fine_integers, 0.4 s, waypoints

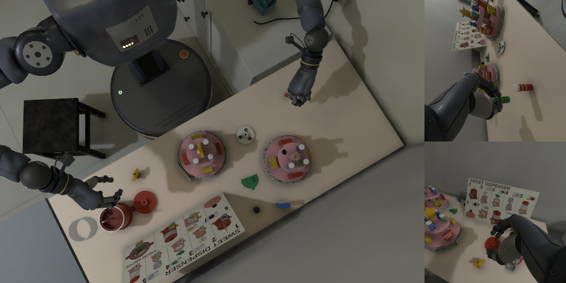R 420 -300 202, 3 52 -85, 100 0 4, 30, tips 15 24 124, 24 69 125, 7 69 125, -10 40 66, -21 39 59. L 488 389 82, 53 14 -84, -26 97 0, 11, tips 15 -33 124, 24 -59 125, 6 -59 125, -10 -41 57, -22 -41 52. Camera 571 -38 1201, -11 7 -99, 53 85 0
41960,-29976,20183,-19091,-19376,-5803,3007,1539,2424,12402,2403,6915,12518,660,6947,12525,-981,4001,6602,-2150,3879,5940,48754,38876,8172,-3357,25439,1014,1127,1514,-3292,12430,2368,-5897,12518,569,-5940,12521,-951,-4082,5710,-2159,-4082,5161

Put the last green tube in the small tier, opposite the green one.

41974,-29966,20212,-19092,-19378,-5802,3013,1553,2419,12404,2401,6921,12516,657,6953,12522,-986,3997,6589,-2096,3883,5906,51899,34629,12521,-4348,25369,1224,0,1537,-4094,12223,2304,-5543,12413,555,-5500,12355,-1053,-4271,5634,-2128,-4086,5143
